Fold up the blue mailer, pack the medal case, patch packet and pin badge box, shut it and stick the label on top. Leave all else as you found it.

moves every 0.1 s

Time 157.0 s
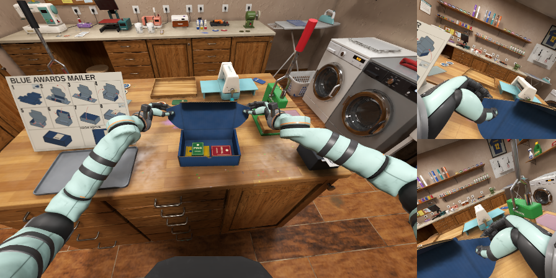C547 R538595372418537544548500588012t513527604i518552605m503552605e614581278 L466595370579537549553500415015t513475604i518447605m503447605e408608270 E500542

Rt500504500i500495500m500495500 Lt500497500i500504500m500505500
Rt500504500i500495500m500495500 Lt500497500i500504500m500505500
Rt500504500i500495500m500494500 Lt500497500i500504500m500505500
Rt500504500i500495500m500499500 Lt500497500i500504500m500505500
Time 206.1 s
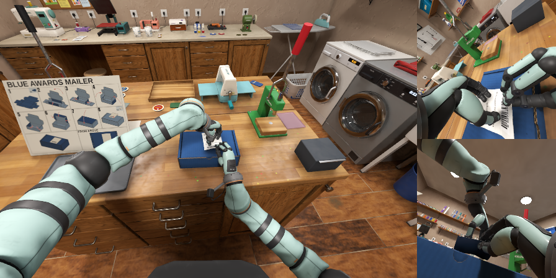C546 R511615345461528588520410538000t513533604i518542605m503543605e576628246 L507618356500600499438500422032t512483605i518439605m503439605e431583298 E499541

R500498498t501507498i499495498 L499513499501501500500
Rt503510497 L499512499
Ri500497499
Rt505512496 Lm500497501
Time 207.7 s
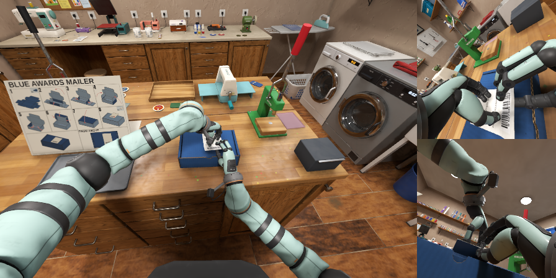C546 R511615345461527588520409537017t510523604i518552605m503553605e576629247 L507619357501600501437502422032t512484605i518439605m504439605e431585299 E499541

R500499497t506499500 Lt501497499
R500499492t506500500 Li500497501
R500498488t506502500 Lt501497499
R500498484 Lt501500500m500493502
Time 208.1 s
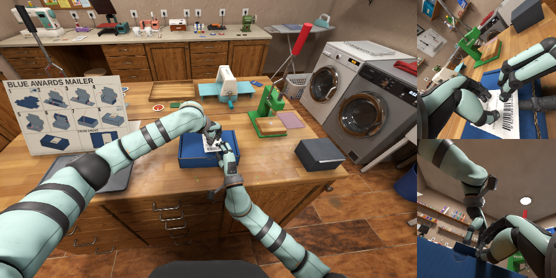C546 R511615342461527588520409537020t510520605i518553605m503553605e577629245 L508619357502600502437502422027t513480604i518442605m504440604e431585298 E499541

R500498478t507504499 Lt500502500i499494501
R502498474t503504500 Lt499502501
R501499484t498503500 Li499493501
R500500496
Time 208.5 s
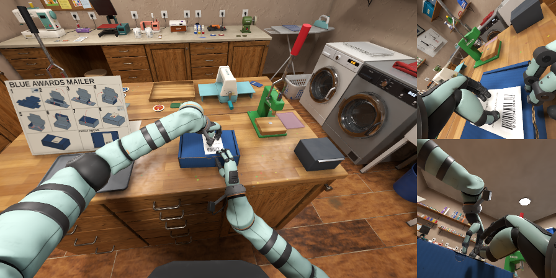C546 R511615334461527588520409537015t515525604i518553605m503553605e578630239 L507619358502600502437503422032t513482604i517439605m503437605e431585299 E499541

Rt497501500 Lt500501500
Lt499502500i500495501m500496503
hold
Li500494501m500496503
hold
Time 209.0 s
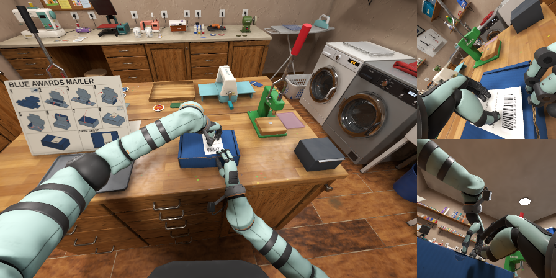C546 R511615334461527588520409537015t513526604i518553605m503553605e578630239 L507619357501600502437503422032t513483604i518440605m503437605e431585299 E499541

R500501503
Li500493501m500496503
hold
hold
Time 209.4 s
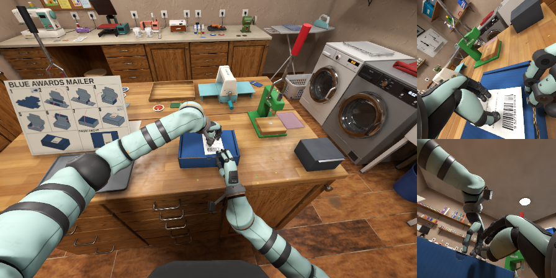C546 R511615335461527588520409537015t513526604i518553605m503553605e578630239 L507619357501600502437503422032t513483604i518439605m503438605e431585299 E499541

R518485497 L499508495
R535470492 L499505490i500493501m500496503
R541466488e532492485 L501505485m501499502
R538468488e531490488 L501506482497500501500i500501499
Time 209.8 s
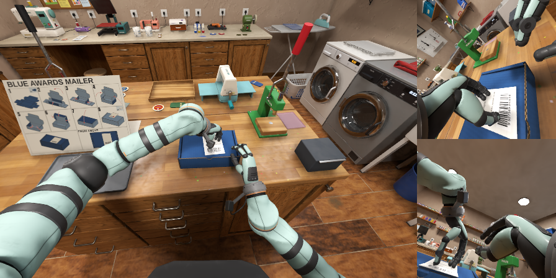C546 R525604330460528587520410538015t513526604i518553605m503553605e588627233 L507618353501600502437502422039t512484604i518433606m502432607e429585297 E499541

R523479492 L501506481i500505499m502504501
R507491497 L500506484t500499500i500505499m502505501
L498505500t501498500i500502500m501504500
L498505515t501491498i500505499m501506498
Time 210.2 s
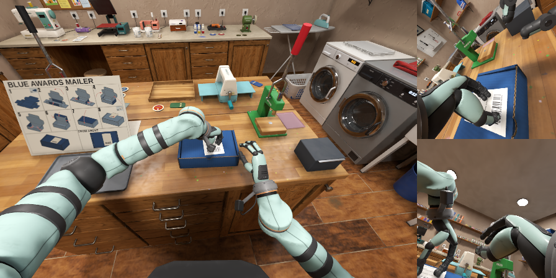C546 R529600329461528588520410538015t513526604i518553605m503553605e592626231 L508619351501600501437502422033t513483604i517437605m504437606e428587297 E499541

L497505523t501484497i500510498m499507498
L497504525t501488497i500508498
L496503526t500496499i500502500
L497503524t500504501i500496502m500497502
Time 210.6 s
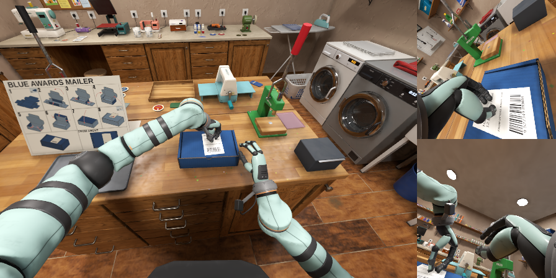C546 R529600329461527588521410537015t513526604i518553605m503553605e592626231 L507619361501600500437500422011t514471602i518449603m504446602e433584299 E499541

L497502515t499507502i500493502m500495502
Lt499507502i500492502m500494502
Lt499506501i500492502
Lt499506501
Lt499506501i500493502
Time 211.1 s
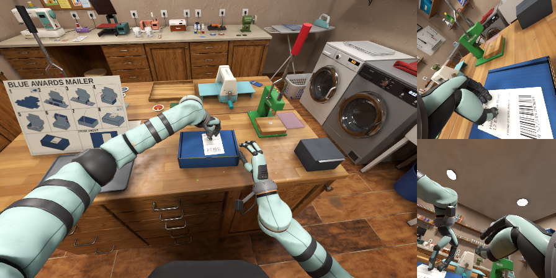C546 R529600329461527588521410537015t513526604i518553605m503553605e592626231 L507619364501600500437500422019t514476603i518446604m504443603e435582300 E499541

Lt499505501m500496502
R499499499 Lt499505501
R499499498
hold
Lt499504501
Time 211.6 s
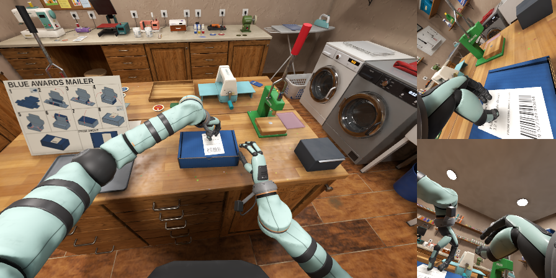C546 R529600329461527588520410537015t513526604i518553605m503553605e592626231 L507619364501600500437500422022t513479604i518446604m504442604e435582300 E499541

hold
Li500493501
Rt500494500i500506500m500505500 L497495499t499505500i500492501m500495501
Rt500488500i500511500m500511500 L495477498t499509501i500488502m500491502
Rt500484500i500516500m500514500 L487465493t500512501i500488501m500488501
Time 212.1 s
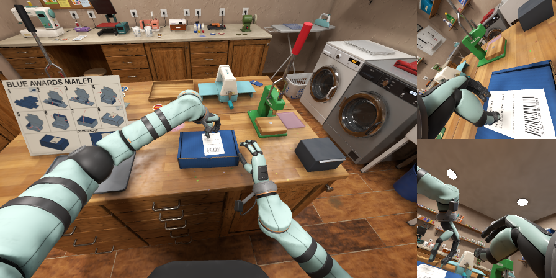C546 R529600328461528588521410538029t513519605i518560606m503560605e592626230 L505613363500600500437500422036t513485604i518436606m504436605e433580299 E499541

Rt500484500i500515500m500515500 L474469486t500511500i500489500m500489500
L465476481t500508500
L462481480
Ri500502500 L462482481
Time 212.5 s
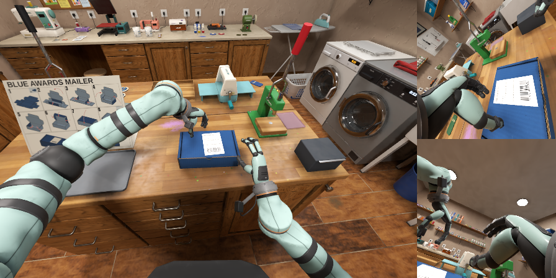C546 R529600328461527588520410537054t512506605i518572605m503572605e592626230 L490603356500600501437501422055t513494605i518427605m504427605e419577297 E499541

L462483481
L462483481
R500498499 L462483481
L471486485
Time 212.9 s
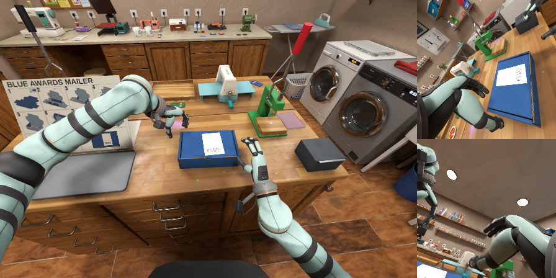C546 R529600328461527588520410537055t512505604i518573606m503572605e592626230 L474596348500600501437501422055t513495605i518427605m504427605e403574290 E499541

L486493492
hold
hold
hold
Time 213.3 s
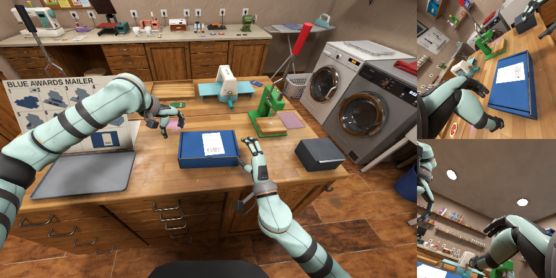C546 R529600328461528588520410538055t512505604i518573606m503572605e592626230 L472595347500600500437500422055t513495605i518427605m504427605e399572288 E499541

R500499499
L500498498
hold
hold
hold
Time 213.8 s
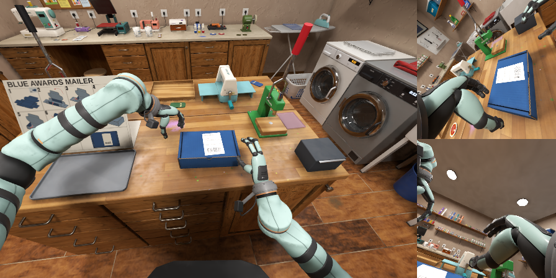C546 R529600328461527588520410537055t512505604i518573606m503572605e592626230 L472595347500600500437500422055t513495605i518427605m504427605e400572289 E499541

hold
hold
hold
hold
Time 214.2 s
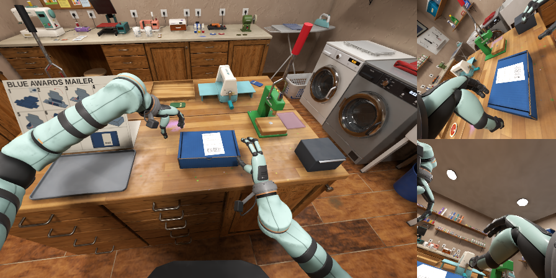C546 R529600328461527588520410538055t512505604i518573606m503572605e592626230 L472595347500600500437500422055t513495605i518427605m504427605e400572288 E499541

hold
hold
hold
hold
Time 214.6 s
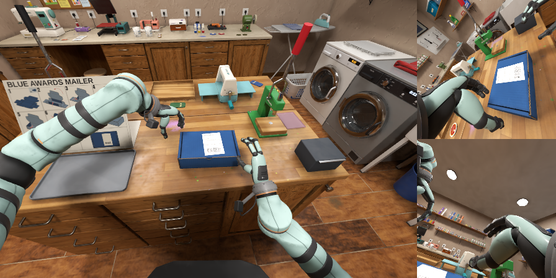C546 R529600328461527588520410537055t512505604i518573606m503572605e592626230 L472595347500600500437500422055t513495605i518427605m504427605e400572288 E499541

done
